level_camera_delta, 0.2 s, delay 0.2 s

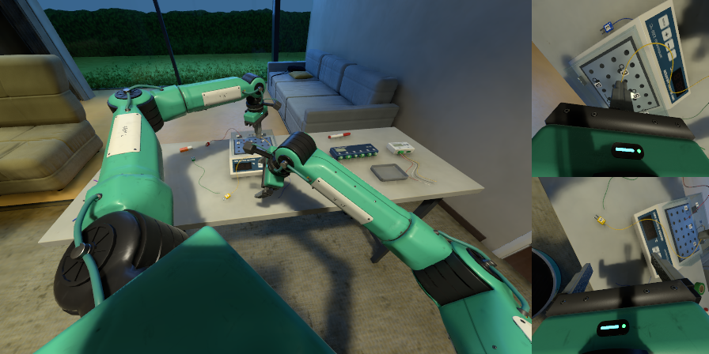R -18 390 425, -40 79 46, 9 -47 88, 110. L -32 392 707, 7 99 8, -49 11 -86, 0. Camera 513, 0 67 74, 100 0 0

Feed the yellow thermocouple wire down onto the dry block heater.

R500500500500500500500 L509503515486473497500
